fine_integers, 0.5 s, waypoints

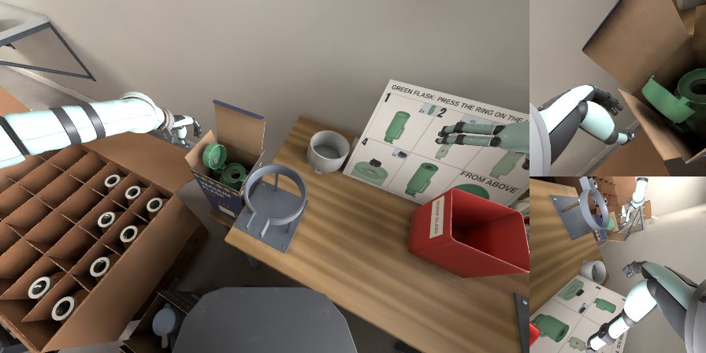R 400 -373 306, 44 -24 -87, 47 88 0, 81, tips 13 -24 95, 18 103 95, 3 103 97. L 630 241 89, 0 0 -100, -89 45 0, 38, tips 12 -13 104, 17 -64 105, 3 -64 105. Base. Head 0 45. Camera 188 0 566, 53 0 -85, 0 -100 0
39983,-37255,30578,6417,25525,-1748,8060,1275,-2410,9526,1762,10265,9533,324,10305,9688,62953,24102,8894,16446,-26725,33,3811,1245,-1334,10449,1747,-6386,10538,337,-6424,10517,0,0,0,14,7863

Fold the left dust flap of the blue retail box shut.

39971,-37264,30581,6420,25531,-1747,8060,1295,-2459,9577,1753,10206,9615,333,10372,9630,61162,20579,6144,16483,-26746,13,2768,1294,-1884,10399,1747,-6029,10491,339,-6128,10509,0,-1,2,18,7861
